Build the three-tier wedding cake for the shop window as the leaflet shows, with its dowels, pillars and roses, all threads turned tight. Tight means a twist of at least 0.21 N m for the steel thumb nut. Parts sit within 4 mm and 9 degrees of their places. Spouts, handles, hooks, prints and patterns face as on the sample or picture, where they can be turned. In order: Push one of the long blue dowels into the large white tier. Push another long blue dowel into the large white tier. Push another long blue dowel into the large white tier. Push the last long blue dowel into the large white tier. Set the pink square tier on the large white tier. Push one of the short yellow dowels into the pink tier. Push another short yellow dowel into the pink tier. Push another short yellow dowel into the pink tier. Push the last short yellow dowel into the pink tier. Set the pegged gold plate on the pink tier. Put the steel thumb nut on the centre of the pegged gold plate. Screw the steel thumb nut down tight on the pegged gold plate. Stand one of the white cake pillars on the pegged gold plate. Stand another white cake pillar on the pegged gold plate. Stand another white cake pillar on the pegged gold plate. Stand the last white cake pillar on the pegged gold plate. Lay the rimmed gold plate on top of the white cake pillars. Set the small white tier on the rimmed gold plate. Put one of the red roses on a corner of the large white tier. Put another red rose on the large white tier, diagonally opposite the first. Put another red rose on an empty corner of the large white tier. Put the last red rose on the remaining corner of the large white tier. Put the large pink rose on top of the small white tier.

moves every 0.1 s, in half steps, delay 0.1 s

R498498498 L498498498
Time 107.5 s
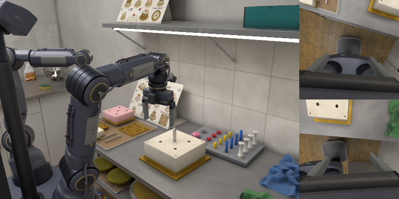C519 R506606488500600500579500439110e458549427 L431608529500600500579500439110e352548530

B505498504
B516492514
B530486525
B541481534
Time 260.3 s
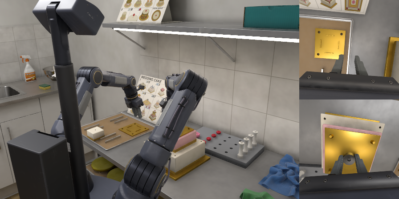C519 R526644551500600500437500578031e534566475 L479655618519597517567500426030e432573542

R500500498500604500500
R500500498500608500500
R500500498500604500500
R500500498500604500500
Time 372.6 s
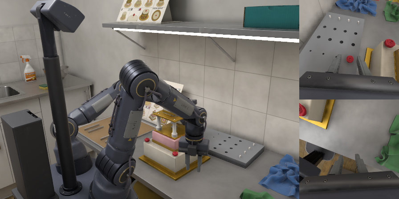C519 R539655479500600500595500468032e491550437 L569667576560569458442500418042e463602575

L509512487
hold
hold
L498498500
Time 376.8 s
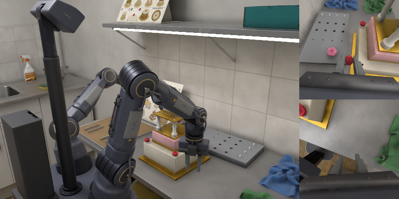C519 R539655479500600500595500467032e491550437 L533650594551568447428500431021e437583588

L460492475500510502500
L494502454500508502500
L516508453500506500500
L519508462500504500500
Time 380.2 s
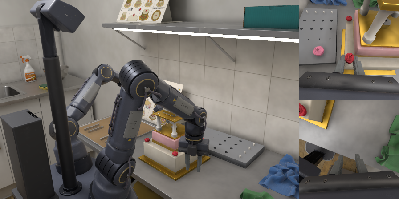C519 R539655479500600500595500468032e491550437 L529654584545570445422499437021e438581585

L498508498491500493500
L500510496489500491500
L500508498491500491500
L498504500495500492500
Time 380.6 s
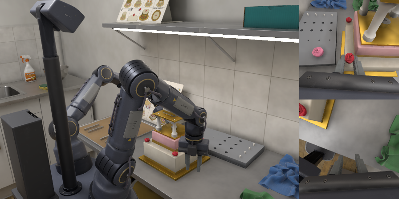C519 R539655479500600500595500468032e491550437 L529657584549563440422500437021e436585589

L498502500498500496500
L498500498
hold
hold
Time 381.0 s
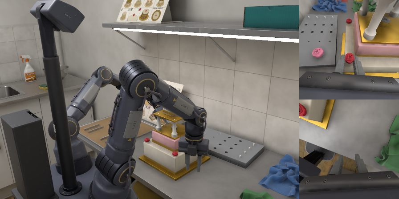C519 R539655479500600500595500468032e491550437 L529657584550562439422501437021e436585590

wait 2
L498502500
L498508500
L498510498
L498510498
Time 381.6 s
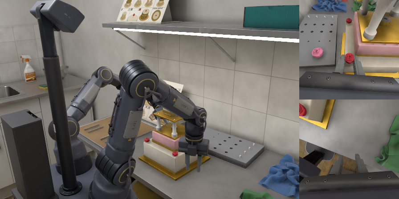C519 R539655479500600500595500468032e491550437 L529658584550562439422501437021e436586590

hold
hold
L498502498
L498496498
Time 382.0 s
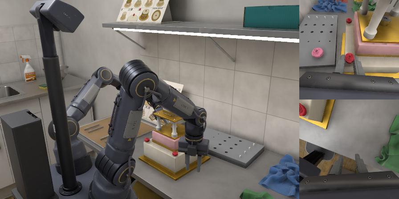C519 R539655479500600500595500467032e492550437 L529658584550562439422501437021e436586590

L500496498
L500496496
L500500496
L500504498
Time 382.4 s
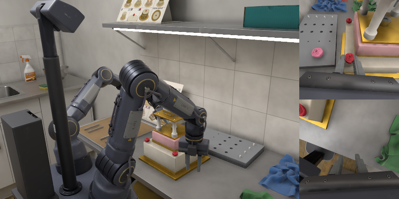C519 R539655479500600500595500468032e491550437 L529658584550562439422501437021e436586590

L498508498
L498508500
hold
L498502500
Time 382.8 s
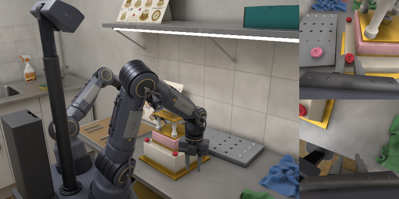C519 R539655479500600500595500467032e491550437 L529659584550562439422501437021e437587590

hold
hold
L498500500500500500510
L498498500500500500509
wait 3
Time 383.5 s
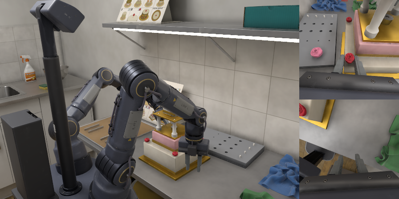C519 R539655479500600500595500468032e491550437 L529659584550562439422500437030e437587590

hold
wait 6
L498490498502500500503
L498482498
L498478498
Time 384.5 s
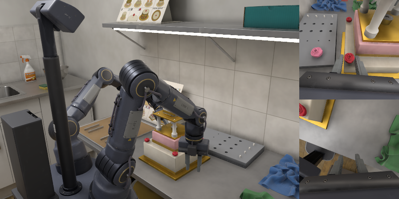C519 R539655479500600500595500468032e491550437 L529658584550562440422501437030e436585590

L498480500
hold
L498494498
L498498498
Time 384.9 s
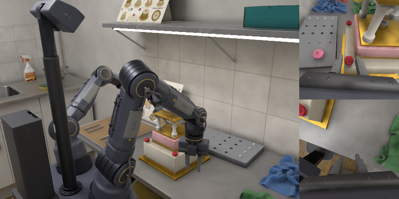C519 R539655479500600500595500468032e491550437 L529655584550562440422501437033e436584589

hold
hold
hold
L498498500500500500486
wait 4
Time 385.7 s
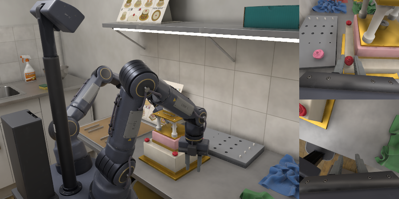C519 R539655479500600500595500468032e491550437 L529655584550562440422501437022e436584589

hold
L498502498
L498508498500500500497
L498514500
L498518500
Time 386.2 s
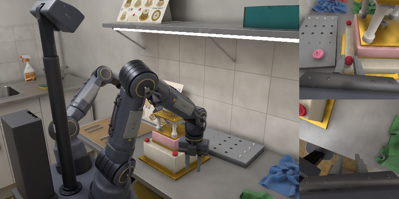C519 R539655479500600500595500468032e491550437 L529656584550562440422501437021e436585589

L498518498
L498518498
L498512498
L498506498500500500500
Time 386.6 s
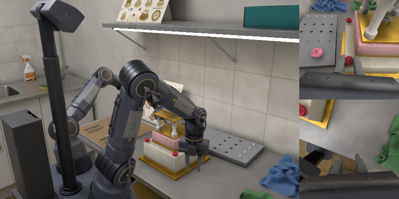C519 R539655479500600500595500468032e491550437 L529659584550562439422501437021e437586590

hold
hold
L498506500500500500536
hold
hold
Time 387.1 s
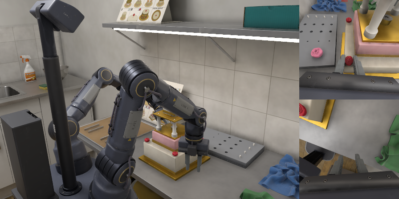C519 R539655479500600500595500467032e492550437 L529659584550562439422501437031e436587591

hold
hold
hold
L498492498
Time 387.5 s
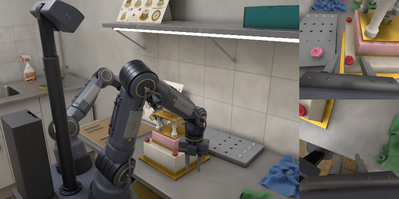C519 R539655479500600500595500468032e491550437 L529659584550561439422501437057e437587591

L498474498
L494464504502498500500
L485468517504494502500
L477472538506488506500
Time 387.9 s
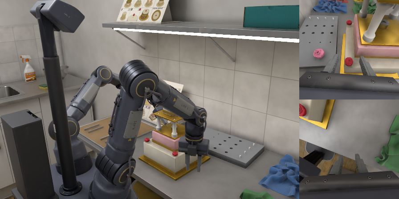C519 R539655479500600500595500468032e491550437 L527653586551563442424501435057e434583589

L473472562509480509500
L493480567509474511500
L530496548509472511500
L562512525511472511500
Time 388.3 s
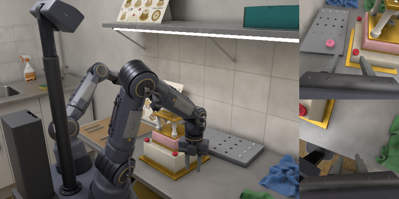C519 R539655479500600500595500467032e491550437 L530651598555571457438500421057e433580587

L577520508511470513500e569510462
L580528496511468515500e575512454
L579532490509466517500
L581538488507466517500
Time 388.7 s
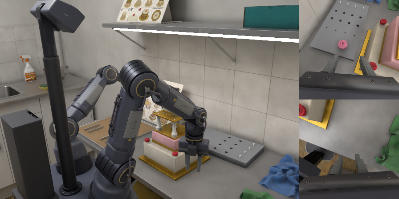C519 R539655479500600500595500468032e491550437 L545656598554579473456500410057e448583578

L583546483507468517500
L573546484507472515500
L555536488505480510500
L530522494502488504500
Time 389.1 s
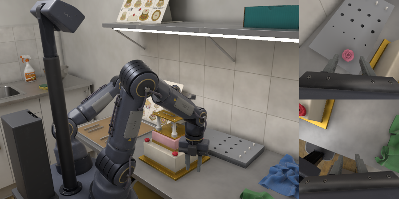C519 R539655479500600500595500468032e491550437 L561665595549586487474500403057e464594569

L510510497
L500500500500498500500
hold
hold
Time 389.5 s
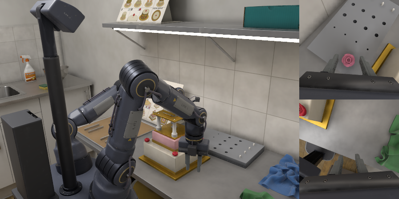C519 R539655479500600500595500467032e491550437 L562667595549587488477500403057e466596568

L496512500
L496524500
L496536500
L496540500
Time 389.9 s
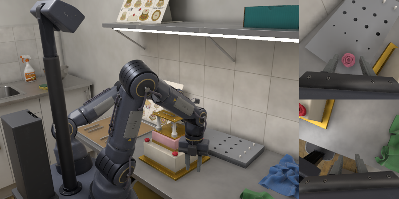C519 R539655479500600500595500467032e491550437 L562671595549586488477500403057e466598568

L496536498
L498522498
L498510498
L498502500
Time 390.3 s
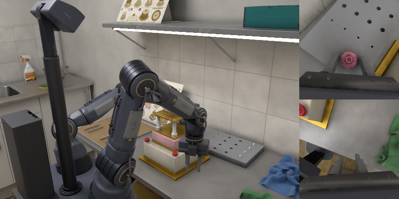C519 R539655479500600500595500468032e491550437 L562677595549587488477500403057e467601569

hold
hold
L496498500500500500477
hold
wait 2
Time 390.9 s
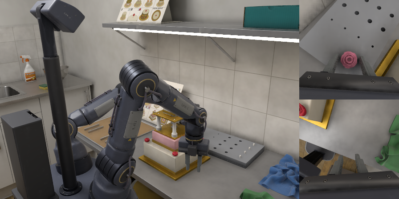C519 R539655479500600500595500468032e491550437 L562677595549587488477500403049e467601569

hold
hold
L498494500
L498478500500500500493
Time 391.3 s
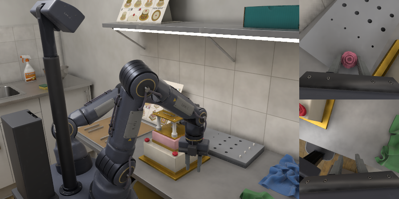C519 R539655479500600500595500468032e491550437 L562677595549587488477500403040e467601569

L498458498
L498434498500498500500
L496418498500494500500
L492400495500490500500
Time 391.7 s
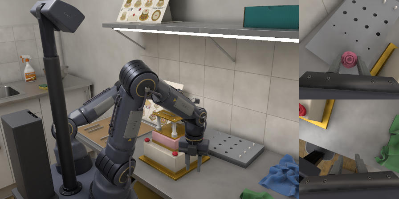C519 R539655479500600500595500468032e491550437 L562664595549587489479500402040e465594567

L487396487500488500500
L484390481500486500500
L478396478500484500500
L474394472500484500500e472436456
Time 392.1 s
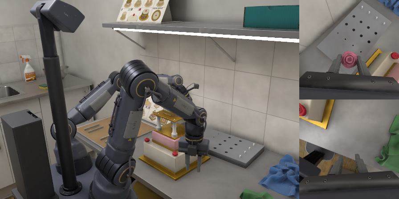C519 R539655479500600500595500468032e491550437 L559642592550586495490500401040e460580561

L469398464500484500500
L467400459500482500500
L462408457500482502500
L458412451500482500500
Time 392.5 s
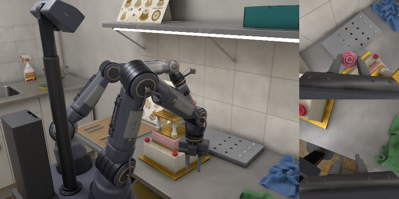C519 R539655479500600500595500467032e491550437 L553620583550587501503500400040e451567551

L454414445500482500500
L449422440500484500500
L447428436500484500500
L442434432500484500500
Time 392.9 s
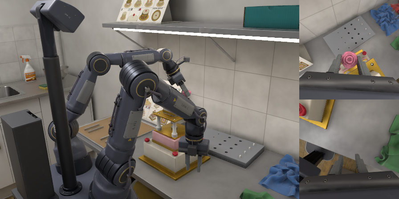C519 R539655479500600500595500468032e492550437 L541602569550586509517500401040e439555540

L440442429500484502500
L440460427500486502500
L444480430500488500500
L460504453500492500500e460486471
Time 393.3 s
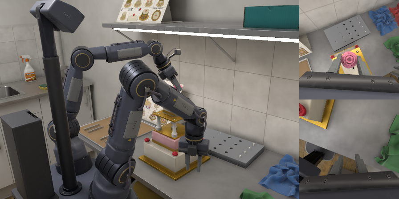C519 R539655479500600500595500468032e492550438 L529595553549586514527500404040e425549531

L476520474500496500500
L489516491
hold
hold
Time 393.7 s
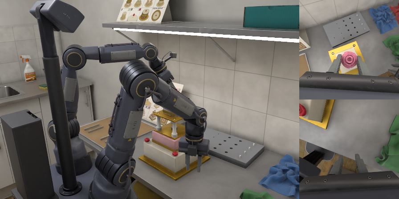C519 R539655479500600500595500468032e492550438 L527598552548586514528500404040e422548528

hold
L498512500498500502500
L496524500496500502500
L496526502
L496522502
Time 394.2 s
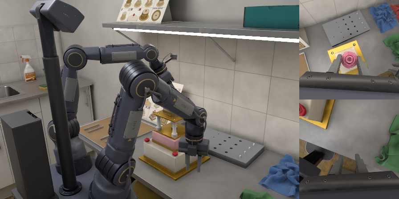C519 R539655479500600500595500468032e492550437 L527601552547587513528499404040e423548529

L496522500
L496522498
L496522500
L498518500
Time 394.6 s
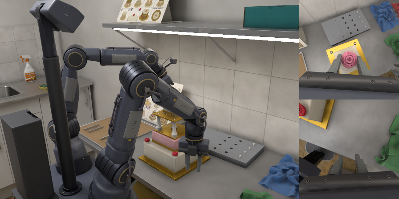C519 R539655479500600500595500468032e492550438 L527606552548587513528499404040e423548529

L498512500
hold
hold
L496504498500500502540
hold
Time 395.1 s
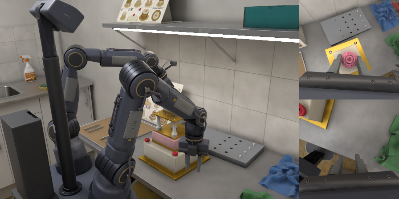C519 R539655479500600500595500468032e492550438 L527607552547587513528499404040e423548529

hold
hold
L498498500
hold
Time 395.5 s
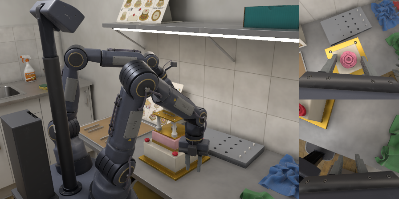C519 R539655479500600500595500467032e492550437 L527608552547587513528499404080e423548529

hold
hold
L496490500
L496474500
L494460500
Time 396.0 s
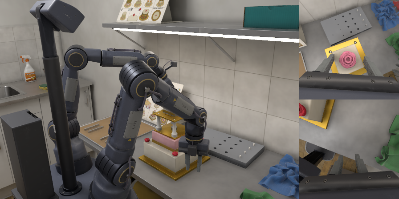C519 R539655479500600500595500468032e492550437 L527607552547588513528499404080e423548529

L492454501
L476450506
L453446512
L431444517
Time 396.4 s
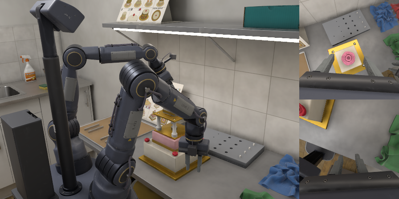C519 R539655479500600500595500468032e492550437 L524596553547587513528499404080e418547531

L419446520
L415450521
L416456523
L429470520
